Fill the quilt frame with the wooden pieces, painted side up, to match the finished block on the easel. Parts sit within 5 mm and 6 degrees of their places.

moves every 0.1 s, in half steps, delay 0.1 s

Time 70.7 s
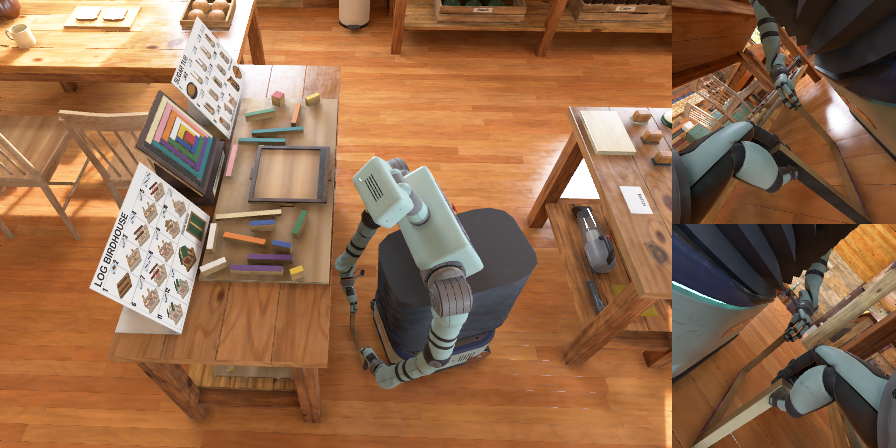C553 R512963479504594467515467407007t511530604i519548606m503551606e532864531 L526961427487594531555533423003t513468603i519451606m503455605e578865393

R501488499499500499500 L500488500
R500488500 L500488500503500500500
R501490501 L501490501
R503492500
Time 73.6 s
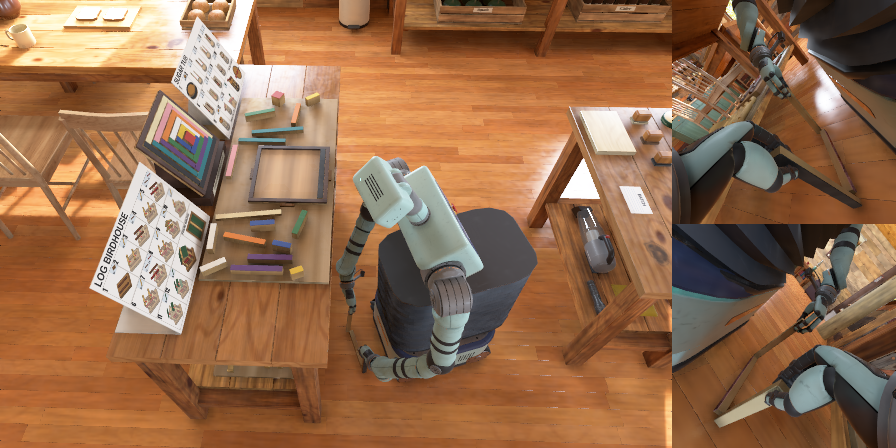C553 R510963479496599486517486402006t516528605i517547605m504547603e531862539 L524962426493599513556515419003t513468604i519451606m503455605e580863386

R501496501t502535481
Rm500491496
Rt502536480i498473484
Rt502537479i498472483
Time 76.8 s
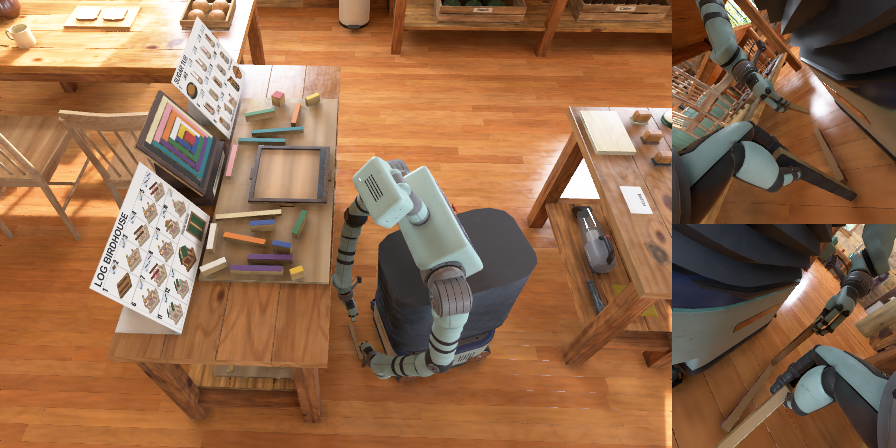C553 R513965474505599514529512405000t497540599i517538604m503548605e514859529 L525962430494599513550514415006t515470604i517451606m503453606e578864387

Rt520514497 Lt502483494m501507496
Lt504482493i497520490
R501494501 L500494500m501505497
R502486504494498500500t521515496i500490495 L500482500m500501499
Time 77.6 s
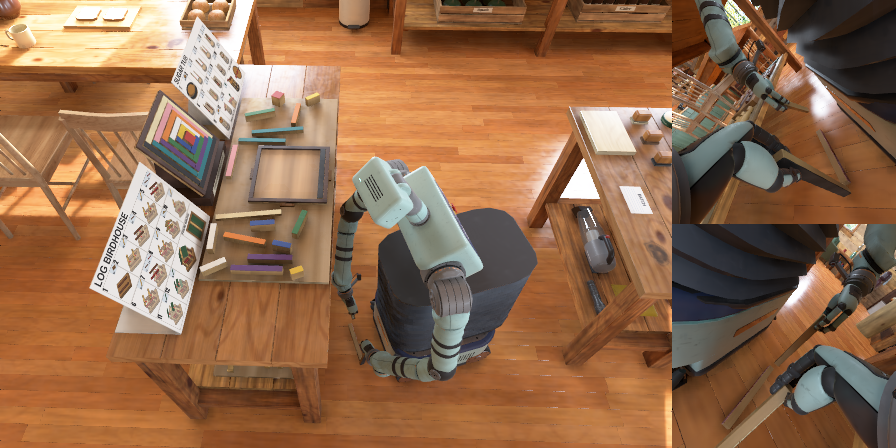C553 R513960476506599510531508405000t497540600i518538604m504548606e511857536 L525956429494599512550514415005t513471605i518452605m503456604e580861379

R505440521474490496500t521514496m500491496 L508430483t504481492i498517492m500501499
R504440520473490497500 L508432480t504480492i498518491
R504442517474492498500 L506436478t505479492i495519491m500503499
R502454513480494498500 L505448483t507482493m500503499
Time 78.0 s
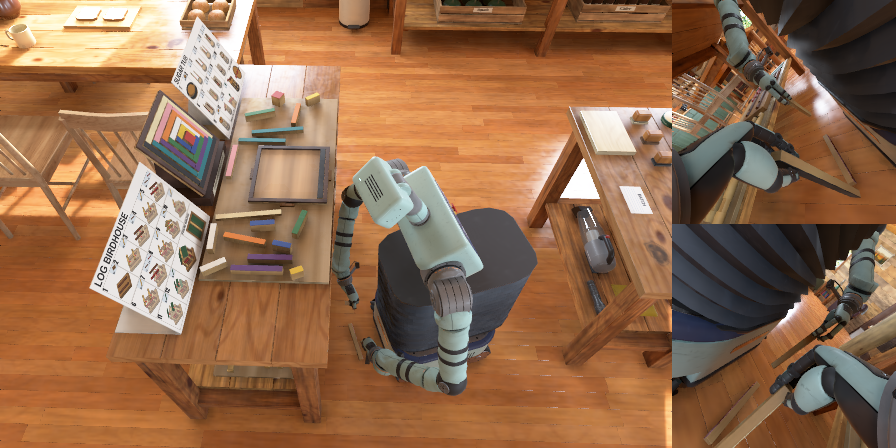C553 R514947480507599492539490408000t497540600i518538604m503548606e513852550 L526941425494599512550513415002t511469604i524454605m503455604e585855366

R502468510486494498500 L502462489
R502482504t522514496 L503478494t509482493i495520490
R501492501
hold
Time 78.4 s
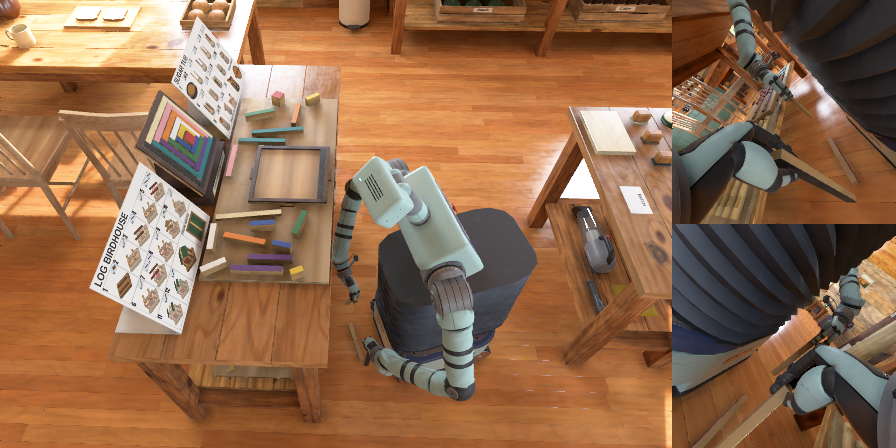C553 R514940481509598482542480412000t498540600i518538604m503547606e516850557 L527933422494599512550514415002t511469604i521452606m503456604e589852362

L500498500
Lt508481492m500501500
Rt523515495 B499499500
B493496494
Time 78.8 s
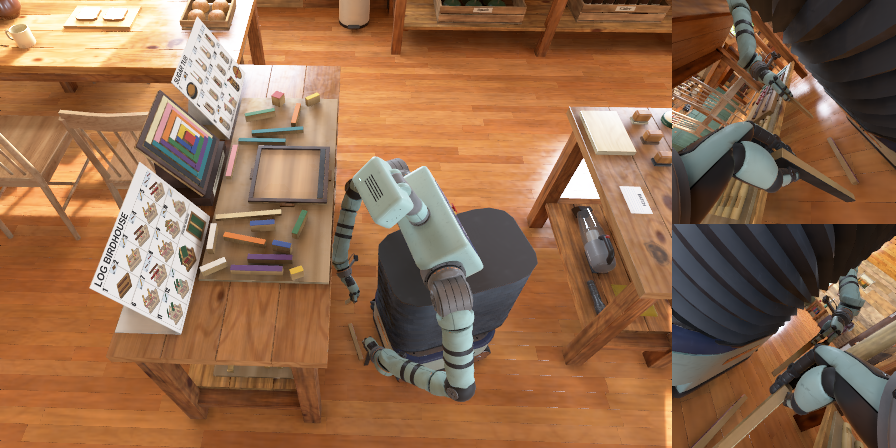C553 R514940481509598482542480412000t498539600i518538604m503547606e516850557 L527933422494599512550514415003t512470604i520452606m503457603e589852362

B483491484
B471485473
Lt507480492m501499500 B460481464
B452477457
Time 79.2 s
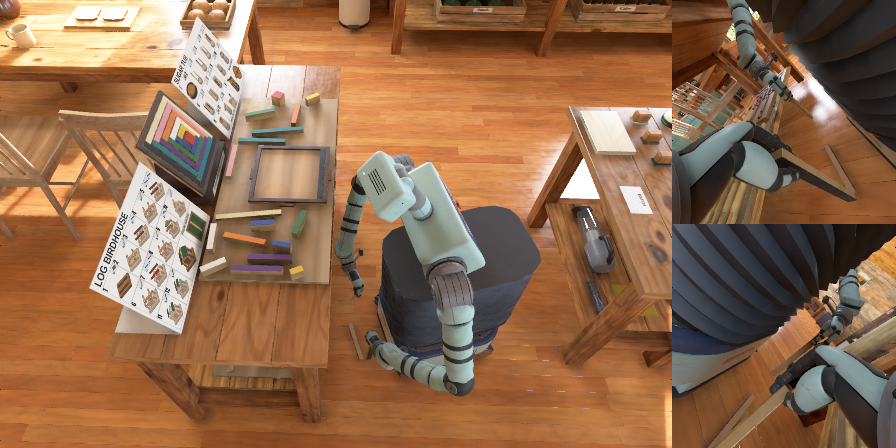C553 R520940491508598482538480410000t498540600i518538604m503547606e526850566 L531933431495599513546514412003t513470604i520452606m503457604e590852368

B448475452
B447475451
B449476454
Rt524515495i498489494m501492496 B455478459
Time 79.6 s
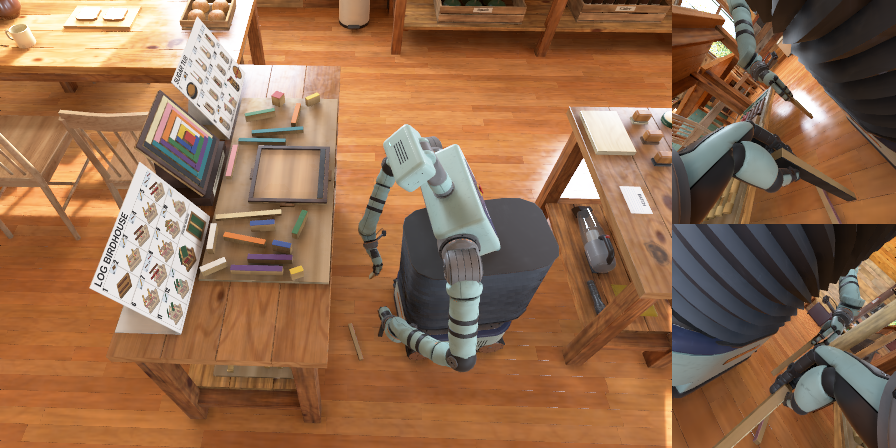C553 R543940518505598480525479405000t498540600i518538604m503547606e559850591 L545933457496599513533514407003t513470604i520452606m504456604e594852386

B463482466
B473486475
Lt508480492 B485492486
hold
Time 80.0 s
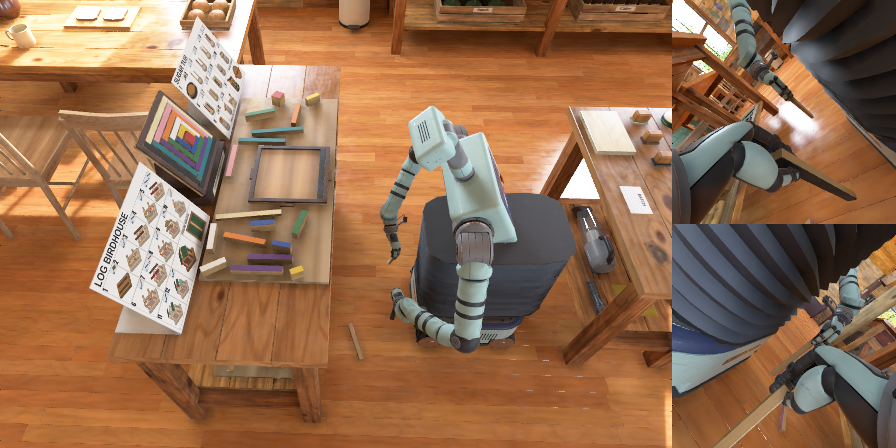C553 R562940536503598480515479403000t499540600i519539604m503548606e586850607 L558933475497599513523514404003t513470604i520452606m504456604e599852399

hold
hold
hold
hold
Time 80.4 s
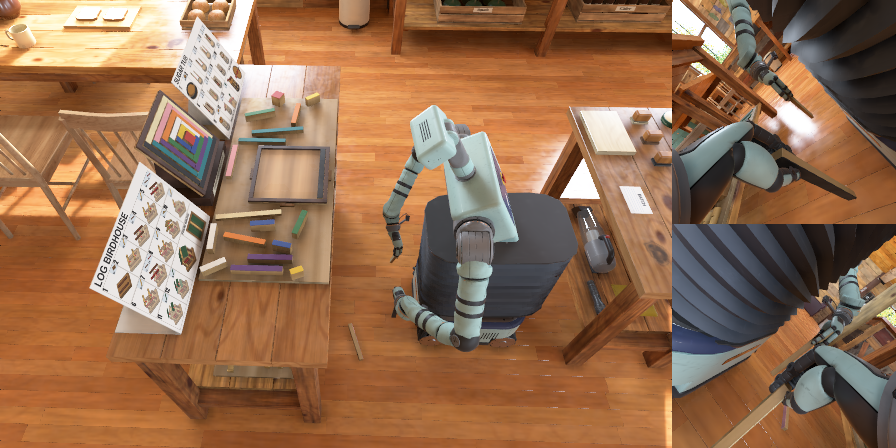C553 R563940537503598480514480403000t499540600i519539604m503548606e588850608 L558933476498599514523514404004t513470604i520452606m504456604e599852400

hold
hold
R500494500 L500494500t508479491m500500501
R497484500e514494491 L497484500e487484496
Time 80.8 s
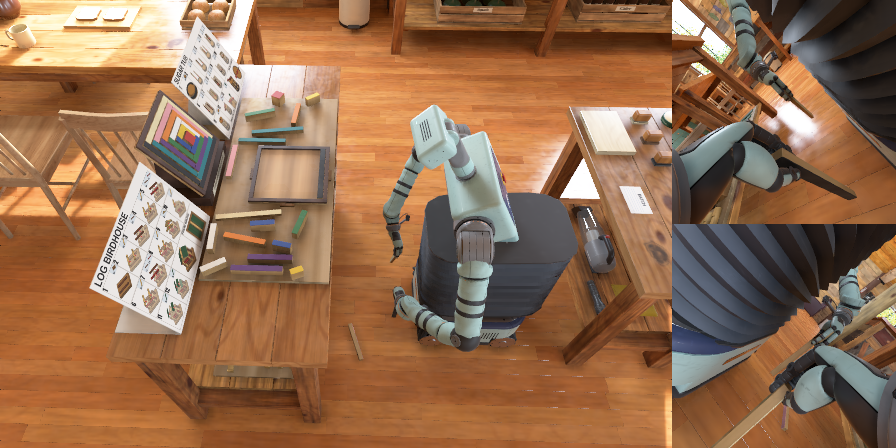C553 R564940537503598480514480403000t499540600i519539604m503548606e588850608 L558933476498599514523514404004t514470604i520452606m504456604e599852400

R496472499500500503500e526484483 L497470500500500503500e479466497
R497460500e529470477 L497460500e477450501
R500454500e526462475 L500454500e479444502
R500446500e525458479 L500446500e480440501
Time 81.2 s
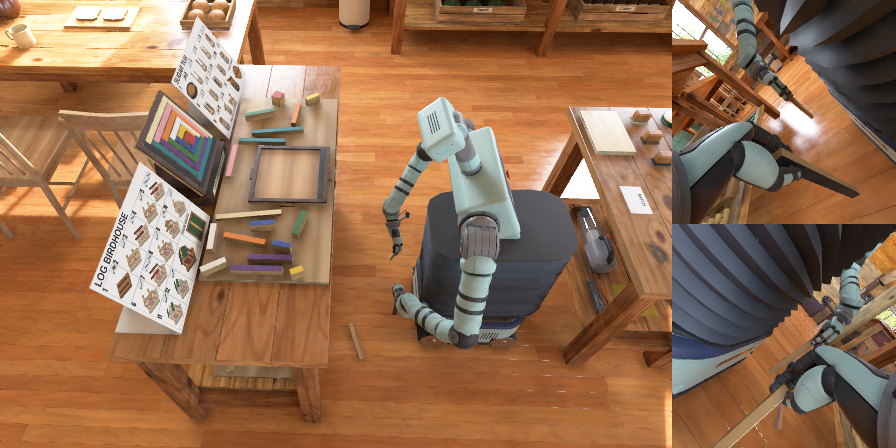C553 R562933537502598480514480403000t499540600i519539604m503548606e592846606 L557926476496599514522514404004t515471605i520452606m504456605e597845399

R500446500501500501500e522458482 L500446500t505479491m500499500e486440501
R500454500e517458478 L500452500500500500500e486444506
R503458500e513460474 L501456501e489446509
R501458499e512458475 L501458501e491448510
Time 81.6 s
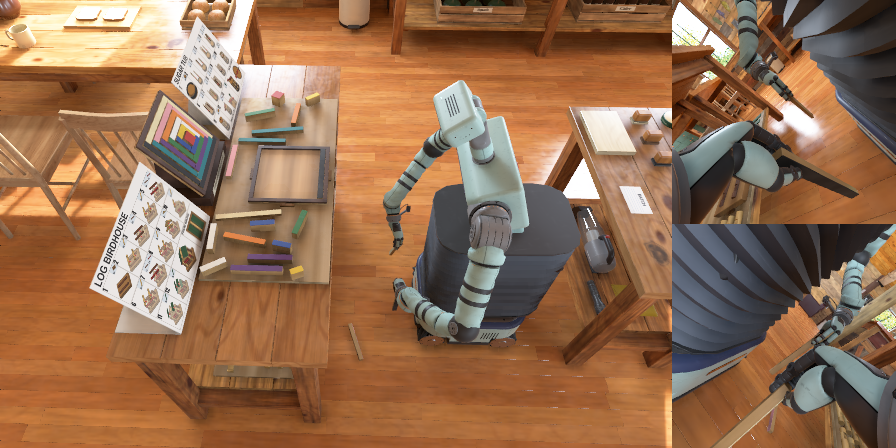C553 R562922537501598480514480403000t499540600i519539604m503548606e597836601 L557915476496599514522514404004t515471605i520452606m504456605e594832399

R500456500e512458475 L500456500e495450512
R501456501e512458475 L501456499e501452511
R501460501e509458473 L503458500e508456515
R503460500e507458474 L501458501e512458516
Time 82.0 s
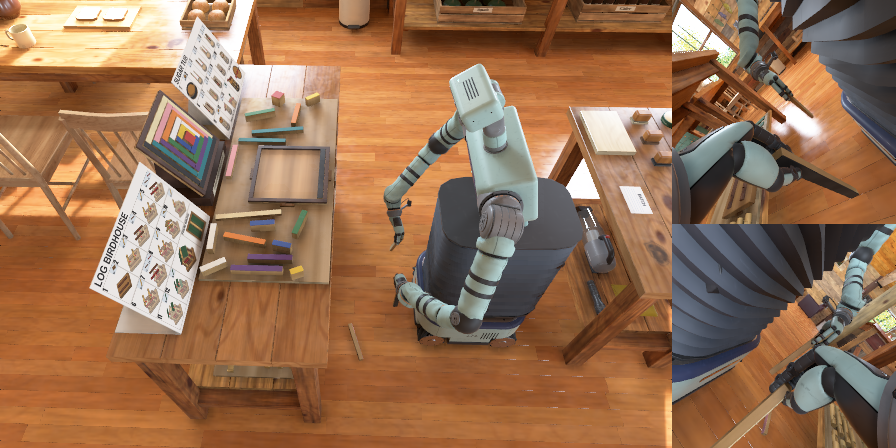C553 R562913537501598480514480403000t499540600i519539604m503548606e600827596 L557906476496599514522514404005t515471605i520452606m504455605e593820402

R503456500e507458477 L501458501e515460516
R503458500e506458476 L503458500e518462516
R501460499e506458473 L504458501t504479491e519462518
R503460500e504458471 L503460500e519464520
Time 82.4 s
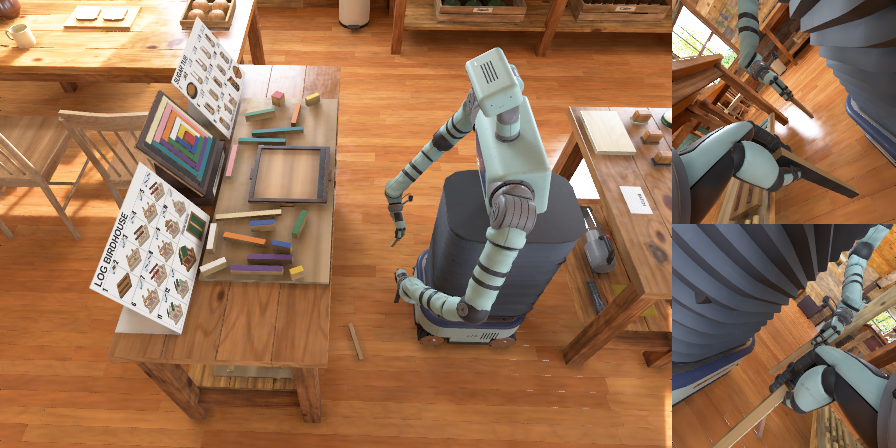C553 R562904537501598480514480403000t499540600i519539604m503548606e602817591 L557897476496599514522514404005t515471605i520452606m504455605e597811405

R503460500e503456473 L503460500e519464520
R503458500501500499500e503456473 L503458500e519464520
R503458500e503458473 L503458500499500499500e519464520
R504460501e503458470 L504460501e519466523
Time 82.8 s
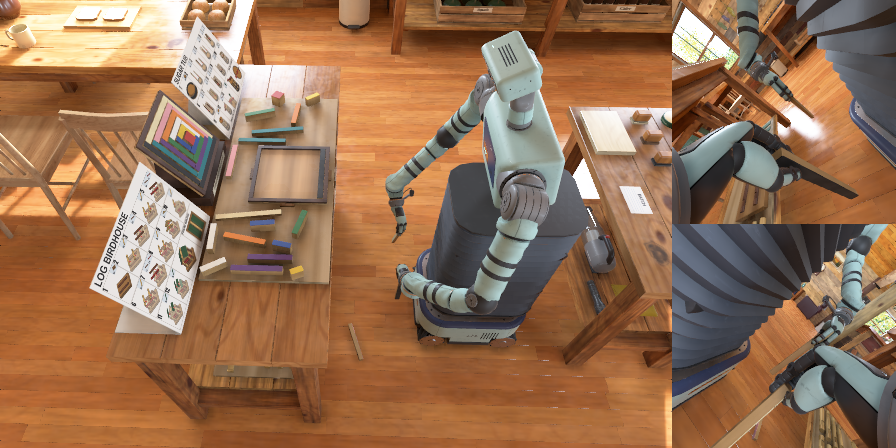C553 R562895537502598480514480403000t499540600i519539604m503548606e604808586 L558889476497599514522514404004t514470604i520452606m504455605e602803409

R504466501500500500500e495456463 L504468498e520468529
R504476498e487460458 L503478500e516474530
R504488498501500499500e492480471 L504488501e512490522
R503496500501500499500 L503496500499500499500e509502508
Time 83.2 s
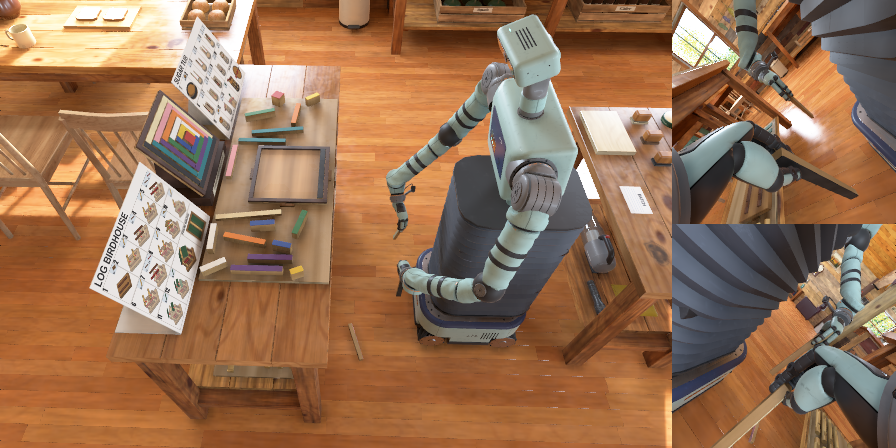C553 R563890536502598480514479403000t499540600i519539604m503548606e603798578 L558883476497599514522514404004t514470604i520452606m504455605e606796415

Le500504500
hold
L500494500
hold
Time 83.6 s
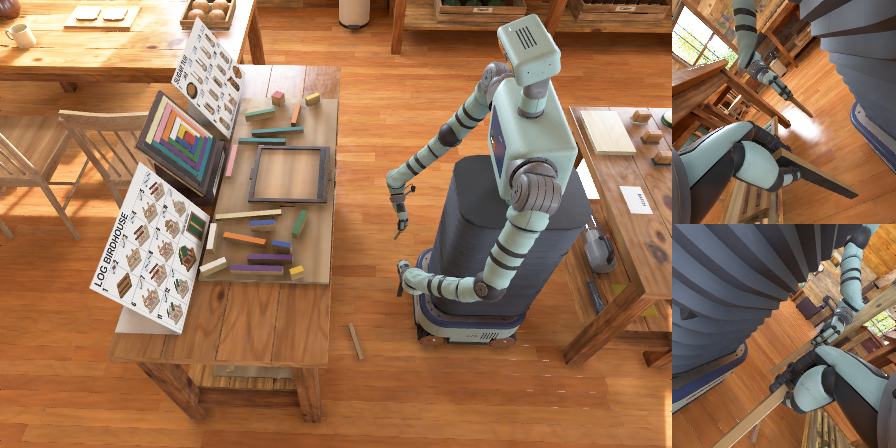C553 R563890537503598480514480403000t499540600i519539604m503548606e603798577 L558883476498599513522513403004t514470604i520452606m504455605e607796416

R500490503
R498478509501498501500
R492462517503496503500
R487444526504494504500t523514496i497488494
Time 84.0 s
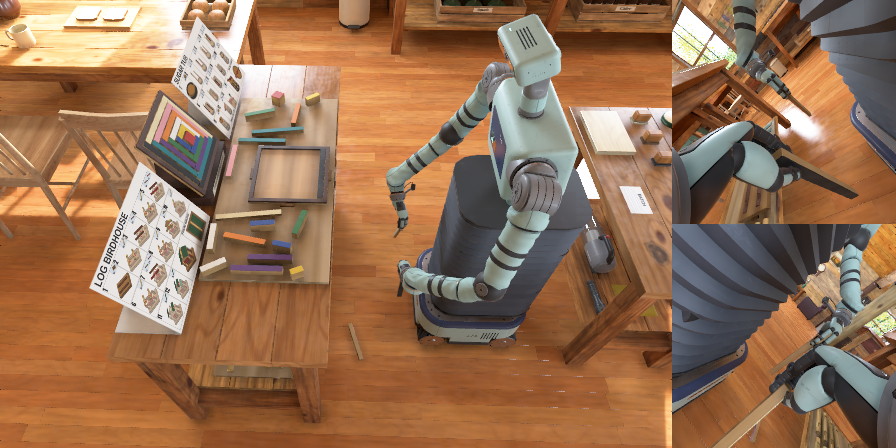C553 R563887538503598481515481403000t499540600i519539604m503548606e605798579 L558883476498599513522513403004t514470604i520452606m504455605e607796416

R485426535506490505500
R484412542506488505500
R482404546507488507500
R481402548509488508500
